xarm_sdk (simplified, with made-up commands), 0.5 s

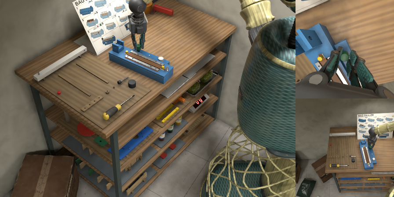R 624 -485 85, 0 -1 -100, -97 -24 0, 23. Base. Camera 601 1131 1276, -1 -71 -70, -100 1 0
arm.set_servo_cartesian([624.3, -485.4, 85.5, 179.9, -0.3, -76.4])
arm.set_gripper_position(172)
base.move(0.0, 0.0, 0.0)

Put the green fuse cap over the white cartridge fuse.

arm.set_servo_cartesian([624.3, -485.9, 82.0, 180.0, -0.3, -77.9])
arm.set_gripper_position(147)
